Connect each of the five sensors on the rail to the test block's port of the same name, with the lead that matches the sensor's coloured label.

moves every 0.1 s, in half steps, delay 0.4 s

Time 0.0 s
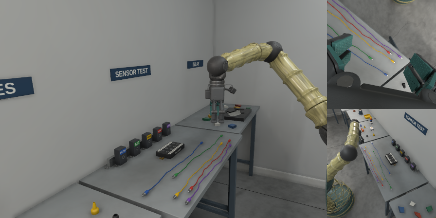C513 R560569493500600500486500401112e651498570

hold
B505500502
B518500507
B533500512
B541501514
B540501515
B530500510
B515500504
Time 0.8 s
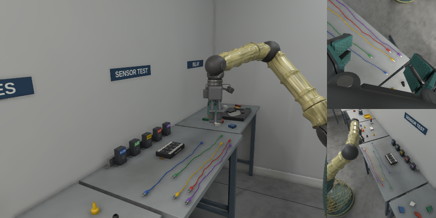C513 R555568491500600500488500401112e647498570

hold
R506496499
hold
hold
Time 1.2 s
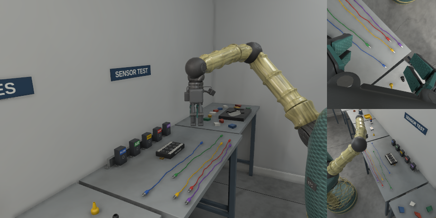C513 R537570488501600500491500400112e625498569

hold
hold
hold
hold
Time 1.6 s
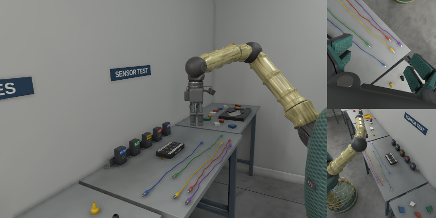C513 R537569487500600500491500400112e624498569

R483514496498514492500
R468528493497526486500
R460534492497530483500
R464530492495530482500
